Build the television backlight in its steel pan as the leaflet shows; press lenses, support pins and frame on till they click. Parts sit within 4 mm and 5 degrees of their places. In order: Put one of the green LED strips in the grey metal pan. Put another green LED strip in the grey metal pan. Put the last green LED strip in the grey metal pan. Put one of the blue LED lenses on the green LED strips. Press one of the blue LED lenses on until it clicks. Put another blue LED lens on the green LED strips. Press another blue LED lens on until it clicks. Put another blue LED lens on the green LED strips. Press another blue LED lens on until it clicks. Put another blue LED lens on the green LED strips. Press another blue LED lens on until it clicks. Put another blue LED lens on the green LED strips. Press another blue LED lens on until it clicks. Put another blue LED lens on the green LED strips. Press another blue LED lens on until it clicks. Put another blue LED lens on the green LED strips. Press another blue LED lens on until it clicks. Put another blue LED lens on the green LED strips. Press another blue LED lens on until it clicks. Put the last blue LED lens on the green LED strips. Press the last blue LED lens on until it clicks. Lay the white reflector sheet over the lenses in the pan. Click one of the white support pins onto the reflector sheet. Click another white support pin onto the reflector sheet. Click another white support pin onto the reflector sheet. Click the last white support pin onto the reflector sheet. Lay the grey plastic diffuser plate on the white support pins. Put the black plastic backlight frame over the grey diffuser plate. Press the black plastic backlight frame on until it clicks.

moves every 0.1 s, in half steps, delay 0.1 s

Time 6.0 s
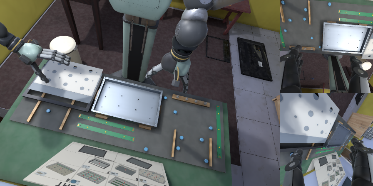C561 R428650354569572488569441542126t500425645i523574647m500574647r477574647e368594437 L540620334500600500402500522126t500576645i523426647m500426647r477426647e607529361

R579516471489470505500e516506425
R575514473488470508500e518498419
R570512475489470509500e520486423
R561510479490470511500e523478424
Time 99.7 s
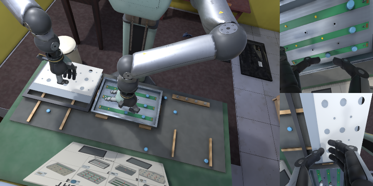C561 R432663355500600500521500598010t500485645i523513646m500513646r477513646e382561400 L506672326500600500588500453029t500524630i523397629m500478631r477397629e572570336

L573500502500452500500
L579502504500452500500
L579502506500452500500
L581502505500452500500e576500518
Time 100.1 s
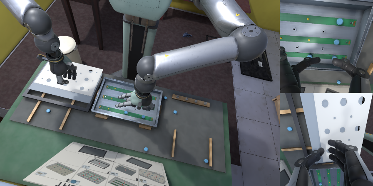C561 R432663354500600500521500598010t500485645i523513646m500513646r477513646e382561400 L520671326500600500599500483028t500524629i523397629m500478631r477397629e584571337

L583502504500452500500e576500523
L580502503500452500500e571500525
L580504503500450500500
L580502503500452500500
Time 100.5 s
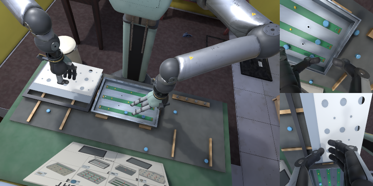C561 R432663354500600500521500598010t500485645i523513646m500513646r477513646e382560400 L538672327500600500598500520028t500524629i523397629m500478631r477397629e602572342

L581502505500452500500
L579502504500452500500
L579502506500452500500
L579502504500454500500
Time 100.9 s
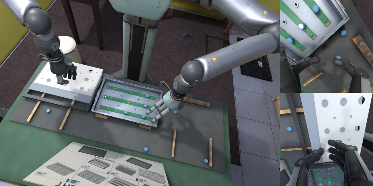C561 R432663355500600500521500598010t500485645i523513646m500513646r477513646e382560399 L555672327500600500584501555028t500524629i523397629m500478631r477397629e617573351

L565506504499462498500
L541512503499474498500
L519514503500488500500
L507508501502496499500
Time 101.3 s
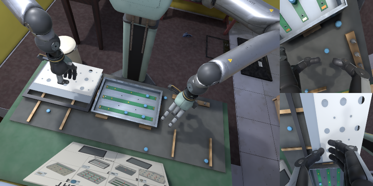C561 R432663355500600499521501598010t500485645i523513646m500513646r477513646e382560399 L567673327500600499568501574028t500524629i523397629m500478631r477397629e628575359

L501502502
hold
hold
hold
hold
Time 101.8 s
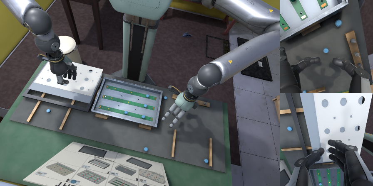C561 R432663354500600500521500598010t500485645i523513646m500513646r477513646e382560399 L568674327500600500567500574028t500524629i523397629m500478631r477397629e628576359

L496502502
hold
hold
hold
L499522503e495500494
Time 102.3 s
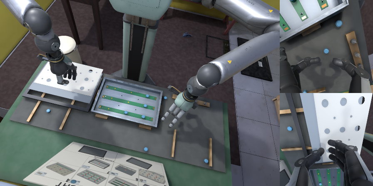C561 R432663354500600500521500598010t500485645i523513646m500513646r477513646e382560399 L567674327500600500567500574028t500524629i523397629m500478631r477397629e627576358

L496544502498500501500
L497552499
L498548501
L499538503
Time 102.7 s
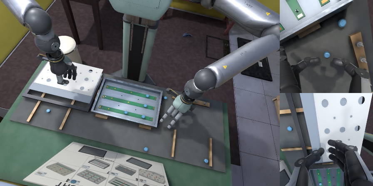C561 R432663354500600500521500598010t500485645i523513646m500513646r477513646e382561400 L567683327500600500567500574028t500524629i523397629m500478631r477397629e625579357

L501528502
L501516502
L502508504
Lm500500501
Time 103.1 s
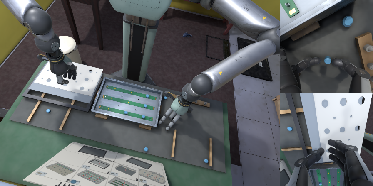C561 R432663355500600499521501598010t500485645i523513646m500513646r477513646e382561400 L566687327500600499567501574028t500524628i523397629m500478630r477397629e625581356

hold
L502506504t500499501m500501501
L503498503t500496501m500504501
L503490503
Lt500496500m500505500
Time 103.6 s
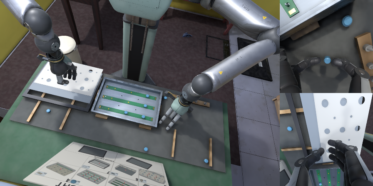C561 R432663354500600500521500598010t500485645i523513646m500513646r477513646e382561399 L567686327500600500567500574024t500522629i523397629m500480631r477397629e625581356

L501496502t500496500m500505500
Lm500505500
Lt500497500m500505500
Lt500497500m500505500
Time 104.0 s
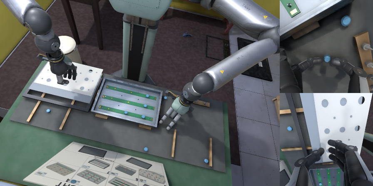C561 R432663354500600500521500598010t500485645i523513646m500513646r477513646e382561400 L567685327500600500567501574014t500518629i523397629m500486631r477397629e626580357

Lt500496500m500505500
Lt500500499m500501499
Lt500499498i500502502m500504497r500502502
Lt500498497i500506505m500505496r500506505
Li500506505m500505498
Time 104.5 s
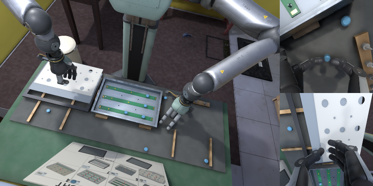C561 R432663354500600500521500598010t500485645i523513646m500513646r477513646e382561400 L567685327500600500567501574011t500517629i523397629m500488630r477398629e626580357

Lt500496498i500506505r500506505
Li500506505r500506505
L499498503t500496499i500506505r500506505
L499480503i500506504r500506504
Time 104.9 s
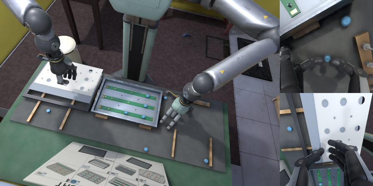C561 R432663354500600500521500598010t500485645i523513646m500513646r477513646e382561400 L567685327500600500567500574011t500518629i523404635m500488630r477404635e626580357

L499456503i500503502r500502502
L488430503e498462501
L474422505500502500500i500503501m500506497r500502501
L443444510500512500500
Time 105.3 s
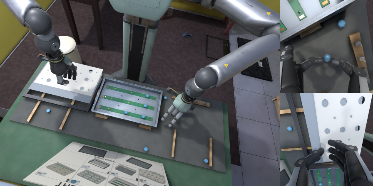C561 R432663354500600500521500598010t500485645i523513646m500513646r477513646e382561400 L565673327500600499567501574011t500517629i523409639m500488631r477409638e626574357

L414476514502522499500i500504502e431468450
L397496516502524499500i500506503r500503502e414470440
L395502515500524500500e412484445
L393504520500524500500e403496450
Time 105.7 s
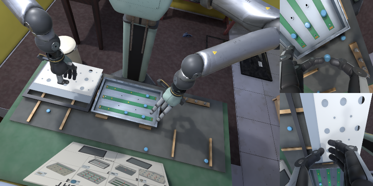C561 R432663354500600500521500598010t500485645i523513646m500513646r477513646e382561400 L550668330500600500576500565011t500517629i523414641m500488631r477412640e614569349

L394502522500522500500e403500456
L395502519500522500500e402500463
L395504519500524500500e396500470
L400502517499526503500e403500480
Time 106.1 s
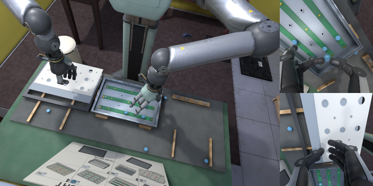C561 R432663355500600500521501598010t500485645i523513646m500513646r477513646e382561399 L523669334501600500588499548011t500517629i523418643m500488631r477414642e587569338

L413504515499524503500
L440520512500514500500
L467532509500504500500
L486524504
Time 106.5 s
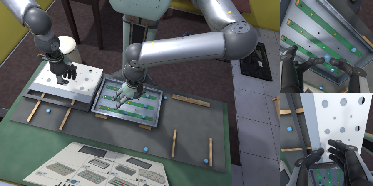C561 R432663355500600499521501598010t500485645i523513646m500513646r477513646e382561400 L507670337501600500593499536011t500517629i523418643m500488631r477414642e574570336

hold
hold
hold
hold
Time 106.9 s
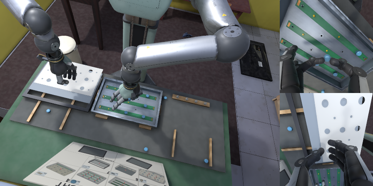C561 R432663354500600500521500598010t500485645i523513646m500513646r477513646e382561400 L505673337500600500593500536011t500517629i523418643m500488631r477414642e572572336

hold
L503502501
L504502500
hold
hold
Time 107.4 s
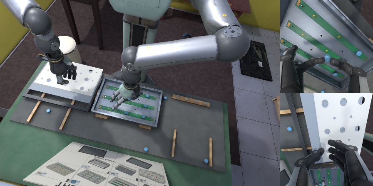C561 R432663354500600500521500598010t500485645i523513646m500513646r477513646e382561400 L506673337500600500593500536011t500517629i523418643m500488631r477414642e572572336

hold
L500520504
L498536505
L498536505
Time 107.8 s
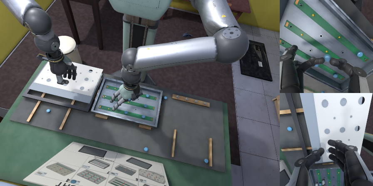C561 R432663355500600500521500598010t500485645i523513646m500513646r477513646e382561400 L505676337500600500593500536011t500517629i523418643m500488631r477414642e572573336

L499528503
L501520502
L501516502
L502510504
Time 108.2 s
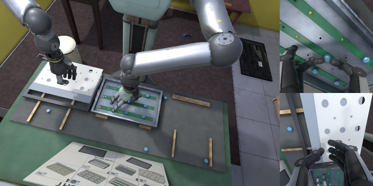C561 R432663354500600500521500598010t500485645i523513646m500513646r477513646e382561400 L505681337500600500593500536011t500517629i523418643m500488631r477414642e571577335

L502506504
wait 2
Lt500498499m500504498r500501500
Lt500499499m500502499r500501500
Lt500501500m500499500r500499500
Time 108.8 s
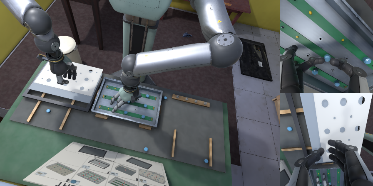C561 R432663355500600500521500598010t500485645i523513646m500513646r477513646e382561400 L505682338499600499593501536011t500517629i523418643m500488631r477413641e571578335

Lr500501501
Lt500502500m500498500r500501501
Lm500498500
Lt500504500m500496500r500505503
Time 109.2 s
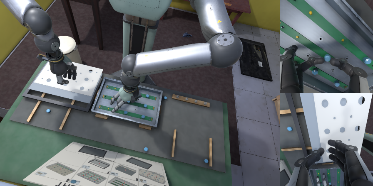C561 R432663355500600500521500598010t500485645i523513646m500513646r477513646e382561400 L505682338499600499593501536014t500519629i523418643m500487631r477413641e571578335

Lt500506500i500493496m500492500r500496497
Li500488493m500492500r500490493
Lt500503500i500481488r500485488
Lr500486489
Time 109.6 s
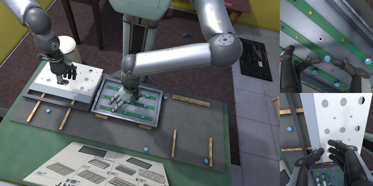C561 R432663355500600500521500598010t500485645i523513646m500513646r477513646e382561400 L505682338499600500593501536026t500523629i523409638m500480631r477410639e571578335

Lr500493494
Lr500495496
L497492499r500496496
L492484497i500499499
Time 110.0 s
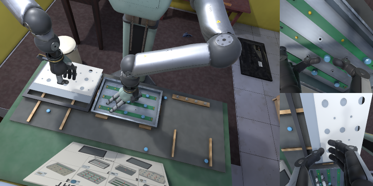C561 R432663354500600500521500598010t500485645i523513646m500513646r477513646e382561400 L505682338500600500593500536028t500524629i523399630m500478631r477402633e571578335

L484490494r500496496
L480502494r500498498
L488512497e482500499
L496518500
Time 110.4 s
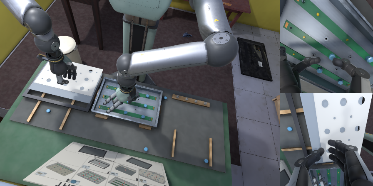C561 R432663354500600500521500598010t500485645i523513646m500513646r477513646e382561400 L501681336500600500593500536028t500524629i523398629m500478631r477402634e567577335

L501520502r500498498
L503524501
L501522502
hold
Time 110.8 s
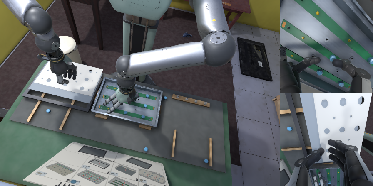C561 R432663355500600499521501598010t500485645i523513646m500513646r477513646e382561399 L501682336501600500593499536028t500523626i523398629m500478631r477404635e566578336

L498518501t500500505
hold
L498516501
L498506501t500500506
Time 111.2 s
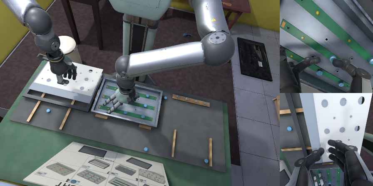C561 R432663355500600499521501598010t500485645i523513646m500513646r477513646e382561399 L501682336501600500593499536028t500524626i523398629m500478631r477404635e566578336

L498494501
L502476499t500500506
L506460493499502503500
L514454478499506503500t500500499
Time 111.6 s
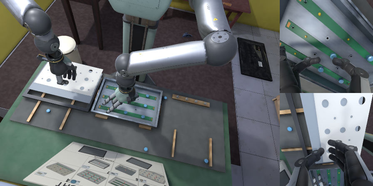C561 R432663354500600500521500598010t500485645i523513646m500513646r477513646e382561400 L501678336501600500593499536028t500524632i523398629m500478631r477404635e567577335

L525462458500512500500t500500497
L533478437500520500500e523470503
L540494423500526500500t500500498
L545500414500526500500
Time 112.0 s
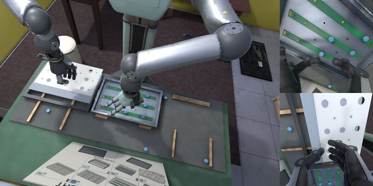C561 R432663355500600499521500598010t500485645i523513646m500513646r477513646e382561400 L508671322500600500598500522028t500524630i523398629m500478631r477404635e573569336

L545502416500526500500
L545502414498526501500
L545502414499526498500
L545502414499526498500e487494499
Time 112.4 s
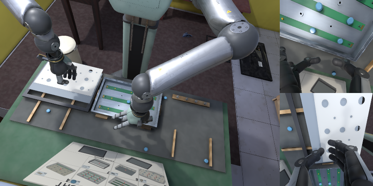C561 R432663355500600500521500598010t500485645i523513646m500513646r477513646e382561400 L517672303500600500600500502028t500524629i523398629m500478631r477404635e575569336

L543502415498526501500e482494499
L543502419498526501500
L539502425500524500500
L529508447499516498500
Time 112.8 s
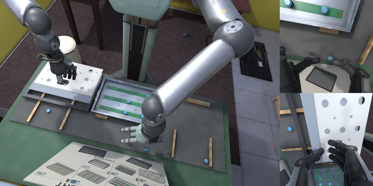C561 R432663354500600500521500598010t500485645i523513646m500513646r477513646e382561400 L525672286500600500599500485028t500524629i523398629m500478631r477404635e573568336

L516512473497508499500
L508510490498504501500
hold
hold
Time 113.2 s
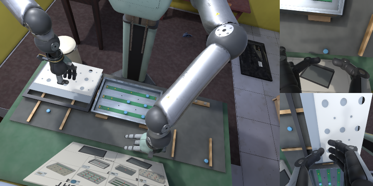C561 R432663354500600500521500598010t500485645i523513646m500513646r477513646e382561400 L528673280499600500598501479028t500524629i523398629m500478631r477404635e569570336

hold
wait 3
L500502504
hold
hold
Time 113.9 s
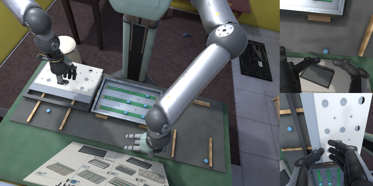C561 R432663354500600500521500598010t500485645i523513646m500513646r477513646e382561400 L528674280500600500598500479028t500524629i523398629m500478631r477404635e569570336

hold
L499522503
L496544502
L496554502
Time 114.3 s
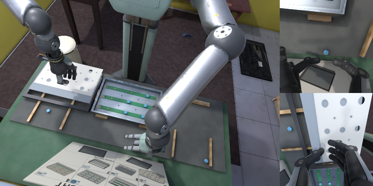C561 R432663355500600499521501598010t500485645i523513646m500513646r477513646e382561400 L527677281500600500598500479028t500524629i523398629m500478631r477404635e569572336

L500548500499500498500e479544498
L502538504e487540501
L502528504e489530500
L502514504
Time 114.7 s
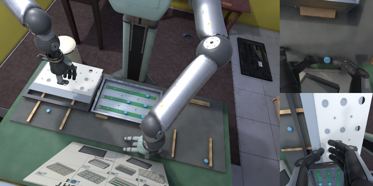C561 R432663354500600500521500598010t500485645i523513646m500513646r477513646e382561400 L526686280500600500598500479027t500524629i523398629m500478630r477404635e565581336

Lr500495496
hold
hold
L503498501t500498500m500501501r500495496
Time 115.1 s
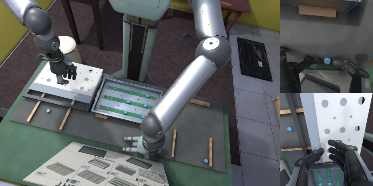C561 R432663355500600500521500598010t500485645i523513646m500513646r477513646e382561400 L526687280500600500598500479027t500524629i523398629m500479630r477400632e566581336

L502490499t500495500m500504501
L502490499m500505500
Lt500496500m500505500
Lt500497500m500505500
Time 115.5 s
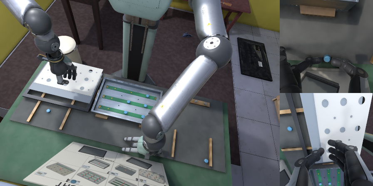C561 R432663354500600500521500598010t500485645i523513646m500513646r477513646e382561400 L527685280500600500598500479020t500520629i523398629m500482631r477399631e565581336

Lt500497500m500505500
Lt500497500m500505500
Lt500496500m500505500
Lt500496500m500505500
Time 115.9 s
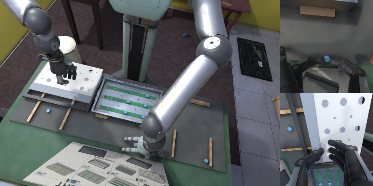C561 R432663354500600500521500598010t500485645i523513646m500513646r477513646e382561400 L527685280500600500598500479012t500517629i523398629m500487631r477399631e566580336

Lt500499498m500503498r500499499
L502502504t500498497i500505504m500506496r500502501
Li500506505r500505504
Lt500496498i500506505m500506497r500506504
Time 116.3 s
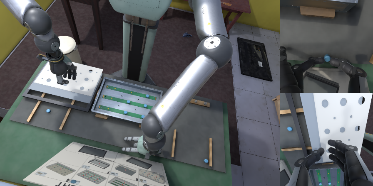C561 R432663354500600500521500598010t500485645i523513646m500513646r477513646e382561400 L527685280500600500598500479011t500518629i523400631m500488631r477402633e566580336

Lt500495498i500506505r500504503
L501496502i500506505
L501478502i500507505r500499499
L502456504i500507504r500499499
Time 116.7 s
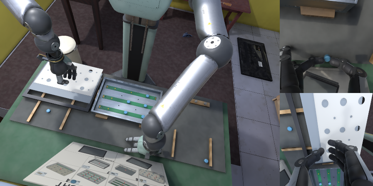C561 R432663354500600500521500598010t500485645i523513646m500513646r477513646e382561400 L527683280500600500598500479011t500517629i523408638m500488631r477410640e566579335

L499434513
L495424528i500504503
L485444559501498502500i500505503
L477478589
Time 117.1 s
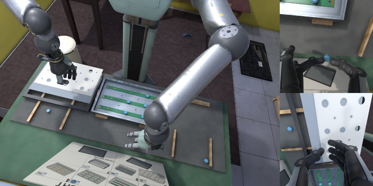C561 R432663354500600500521500598010t500485645i523513646m500513646r477513646e382561400 L526670284500600499598500479011t500517629i523413641m500488631r477413641e571571336

L475496601502498499500i500501500e530488504
L474500602i500501500e521490504
L473502605501498502500e517494503
L472504607501496502500e510500502
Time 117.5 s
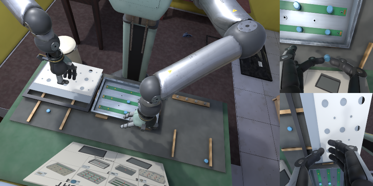C561 R432663354500600500521500598010t500485645i523513646m500513646r477513646e382561400 L520668306500600499598500480011t500517629i523417642m500488631r477413641e580568337

L474502604e500506500
L474502604e495510498
L473502605502498499500e483506497
L473504605e474504496
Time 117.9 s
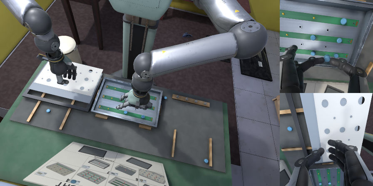C561 R432663355500600500521500598010t500485645i523513646m500513646r477513646e382560400 L514668329500600499598500482011t500517629i523417643m500488631r477413641e582568337

L475504601501498502500e471506498
L477506594501498502500e468496497
L484518566e460490498
L490530537e471502498
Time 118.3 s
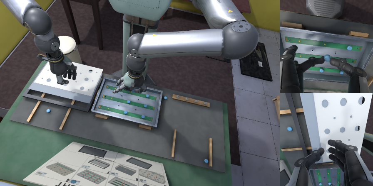C561 R432663355500600500521500598010t500485645i523513646m500513646r477513646e382561400 L509670349500600499599500484011t500517629i523417643m500488631r477413641e575569336

L498524514e488508499
hold
L503502501
hold
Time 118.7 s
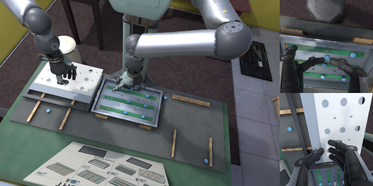C561 R432663354500600500521500598010t500485645i523513646m500513646r477513646e382560399 L508673352500600500599500484011t500517629i523417643m500488631r477413641e571569336

L501504502
L500518504
L501534506
L502536504
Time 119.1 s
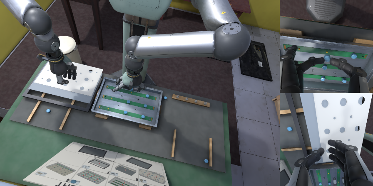C561 R432663355500600500521500598010t500485645i523513646m500513646r477513646e382560399 L508676353500600500599500484011t500517629i523417643m500488631r477413641e571570336

L502528504
L501522502
L501518502
hold
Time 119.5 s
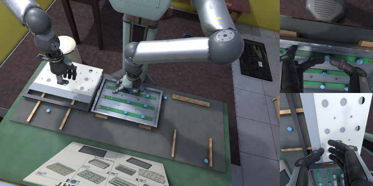C561 R432663354500600500521500598010t500485645i523513646m500513646r477513646e382560399 L508682353500600500599500484011t500517629i523417643m500488631r477413641e570575335

hold
Lt500497499m500505498r500498499
Lt500499499m500502499r500499499
Lt500501500m500499500r500499500
